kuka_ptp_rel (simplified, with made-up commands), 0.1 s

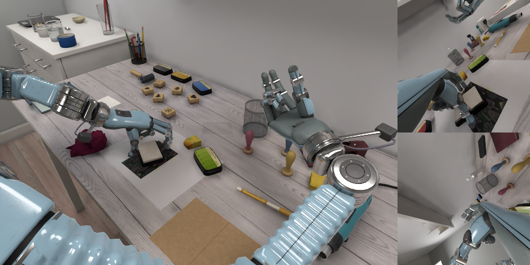R joints 27 50 18 76 137 -67 87, 605 -338 1034, 12 54 83, 67 58 -47, 108, tips 16 23 126, 26 155 127, 7 155 127, -9 63 72, -20 60 63. L joints 62 49 -65 131 23 -71 64, 484 -28 778, 0 0 -100, -85 53 0, 88, tips 16 -37 127, 26 -141 127, 7 -142 127, -9 -63 72, -20 -61 62. Torso joints 265. Camera 99 -498 1268, 64 48 -60, 58 -81 -3

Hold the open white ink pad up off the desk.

R: PTP_REL {A1 -0.07, A2 -0.05, A3 0.01, A4 0.04, A5 -0.01, A6 0.00, A7 -0.05}
L: PTP_REL {A1 -0.40, A2 -0.15, A3 -0.31, A4 -0.36, A5 -0.62, A6 0.39, A7 0.02}
L: GRIP(88.4)
